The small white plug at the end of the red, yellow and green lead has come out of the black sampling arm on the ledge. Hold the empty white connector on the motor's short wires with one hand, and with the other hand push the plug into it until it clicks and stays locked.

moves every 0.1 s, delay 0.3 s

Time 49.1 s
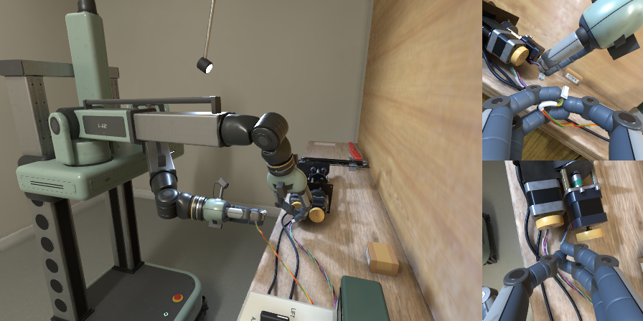C515 R535577402533589530588483455000t500496645i512505648m488501646e493523397 L514577396598508483489452413000t500508629i512491632m488501629e445565429

Rt500487501i500511499m500513501
Rt500487501i500511499m500513501
Rt500492500i500508500
Rt500497500
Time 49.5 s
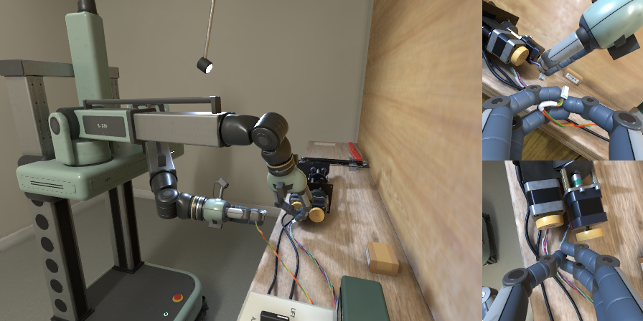C515 R535577402533589530587483455000t500494645i512506647m488503646e493523397 L514577396598508483489452413000t500508629i512491632m488501629e445565429

Ri500501500m500502500
hold
hold
hold
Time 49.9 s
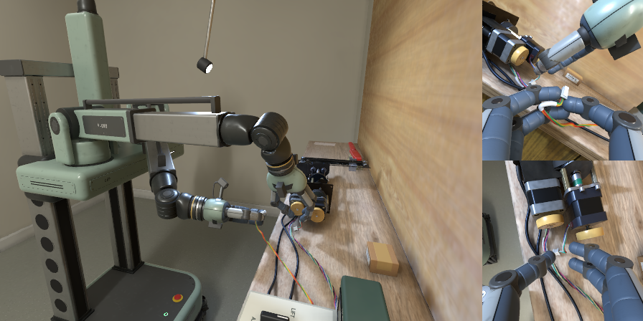C515 R534577402533589530587483455017t500482646i512516647m488515647e493523397 L514577396598508483489452413000t500508629i512491632m488501629e445565429

hold
R500500501500502501500t500503499i500498500m500498499
R501502502500506502500t500506498i500496499m500495499
R501504503500510503500t500502499i500499499m500498499
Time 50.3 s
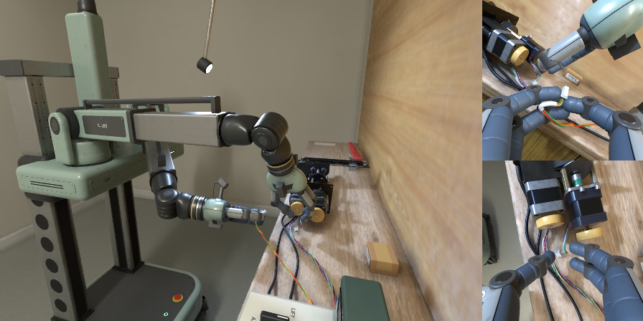C515 R534577402533589530587483455017t500482646i512516646m488516647e493523397 L514577396598508483489452413000t500508629i512491632m488501629e445565429

R501506503500511504500t500499500i500500501m500500501
R501506503500512504500t500498501i500501501m500502501
R502506502499512504500
R502506502499512504500
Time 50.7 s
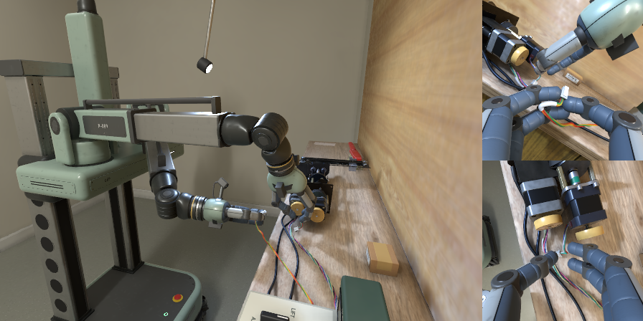C515 R535578402533590528585484450011t500486644i512514646m488513646e493523398 L514577396598508483489452413000t500508629i512491632m488501629e445565429

R501506502499511504500
R501505503500511504500
R502505503500512504500
R502505503500513505500
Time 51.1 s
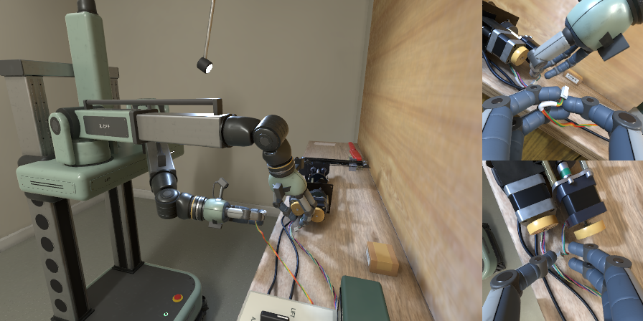C515 R535580403532592523577488438014t500484645i512515647m488515647e493525402 L514577396598508483489452413000t500508629i512491632m488501629e445565429

R502506502499513505500
R503505501499514505500
R503505501499515505500
R503504502499515505500
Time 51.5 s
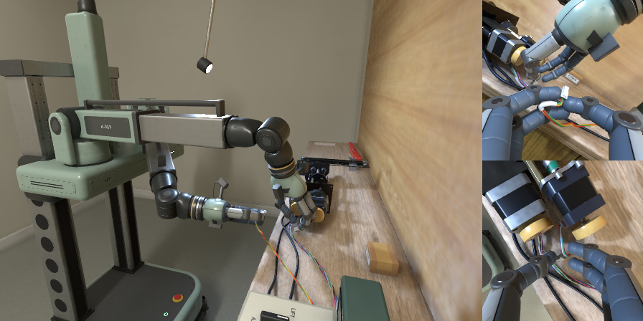C515 R536583404531593518568492427014t500484645i512515647m488515647e495526404 L514577396598508483489452413000t500508629i512491632m488501629e445565429

R503504502499514505500
R503503501500511504500
R502502501500508503500
hold
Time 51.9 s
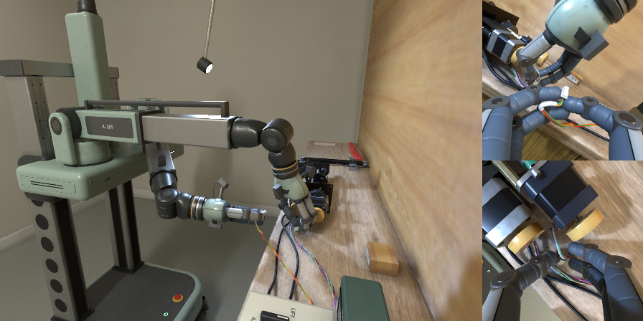C515 R537585404527595512555495416014t500484645i512515647m488515647e497527408 L514577396598508483489452413000t500508629i512491632m488501629e445565429

hold
hold
Rt500501500i500498500m500498500
Rt500505500i500494500m500494500
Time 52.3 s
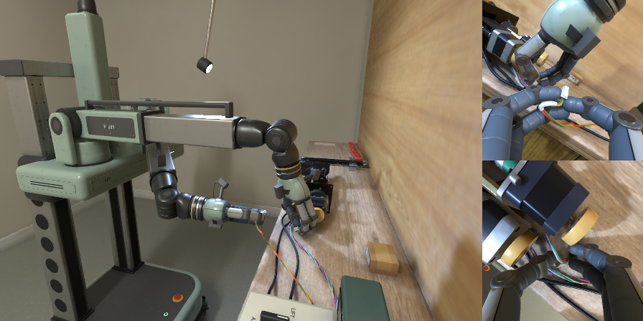C515 R537586404525597509545497411014t500484645i512515647m488515647e500527409 L514577396598508483489452413000t500508629i512491632m488501629e445565429

hold
Rt500505500i500494500m500494500
Rt500505500i500494500m500494500
Rt500505500i500494500m500494500
Rt500499500i500494500m500493499
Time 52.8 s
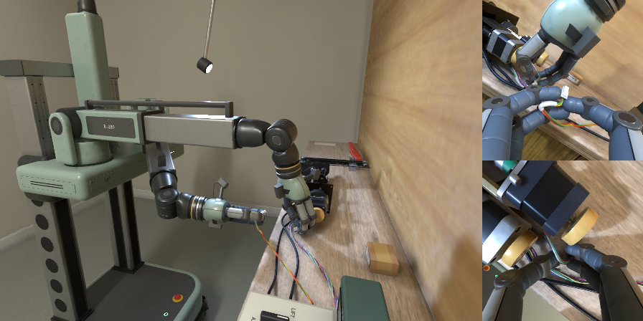C515 R537586404524597509545497411006t500488645i512510647m488511647e500527409 L514577396598508483489452413000t500508629i512491632m488501629e445565429

Ri500494500m500497499
Rt500507497i500495498m500493497
Rt500518492i500490494m500487494
Rt500525487i500485490m500481490
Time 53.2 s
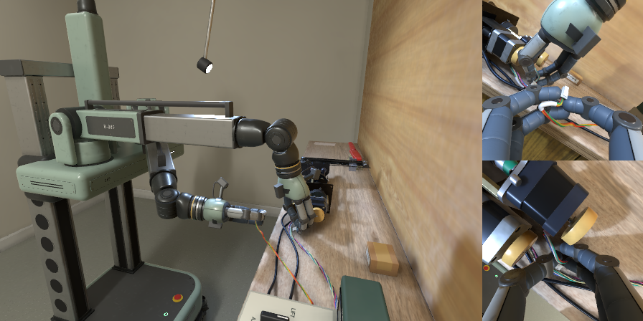C515 R537586404525597509545497411000t500490646i512504647m488508648e500527409 L514577396598508483489452413000t500508629i512491632m488501629e445565429

Rt500519489i500487492m500485492
Rt500511495i500492496m500491496
Rt500506497i500495497m500496498
hold
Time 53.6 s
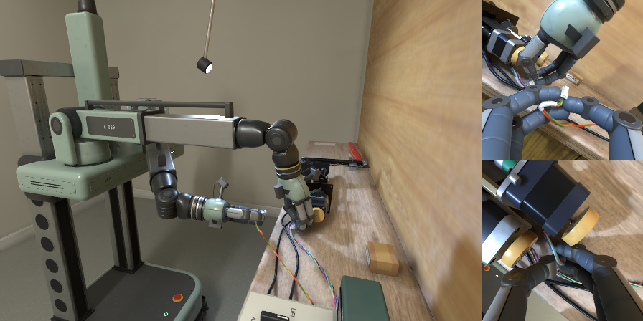C515 R537586404524597509545497411000t500497643i512500645m488502645e500527409 L514577396598508483489452413000t500508629i512491632m488501629e445565429

Ri500494497
hold
R499497500498500500500 L501500501501500500500
R499495500496499501500 L503501503502500500500
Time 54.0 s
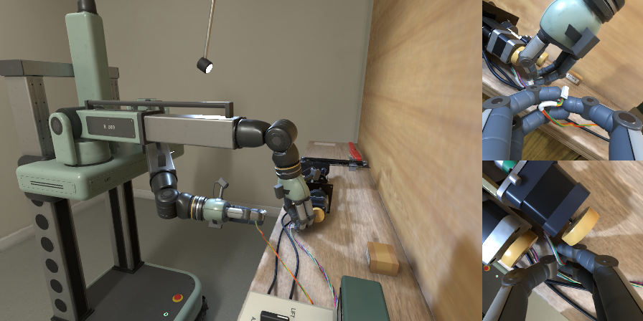C515 R537586404524597509545497411000t500497643i512502645m488501645e500527409 L514577396598508483489452413000t500508629i512491632m488501629e445565429

R498491501493498502500 L506502505504499501500
R497489501491497502500 L508503506506498501500
R496487502490496503500 L508504507506498501500
R496487502489496503500 L508504507507498501500
R498488502487494504500 L508504507507498501500
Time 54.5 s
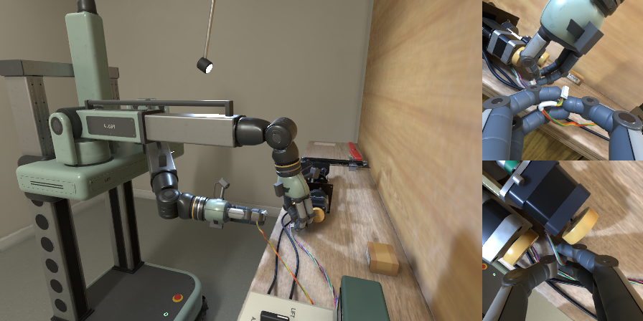C515 R537585404523597505546494411000t500497643i512502645m488501645e500526411 L515578397598509484490454412000t500508629i512491632m488501629e446565429

R499490502486492504500 L509504507507498501500
R500491502485491504500 L509504508506498501500
R500491503484490504500 L509504508506499501500
R500491503484490504500t500507497m500495498 L509504508507499501500
